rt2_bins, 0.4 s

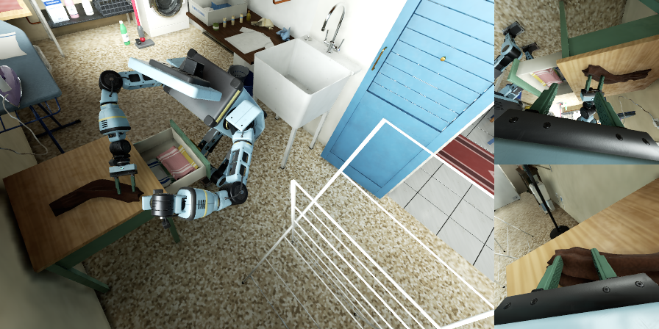R 642 22 742, 45 72 -53, 85 -53 0, 54. L 597 239 892, -10 -61 -79, 84 -47 26, 69. Base. Camera 742 760 1806, -48 -34 -81, -68 73 10

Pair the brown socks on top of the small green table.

0 128 128 123 128 128 128 130 128 128 128 128 128 128 96 128 128 128
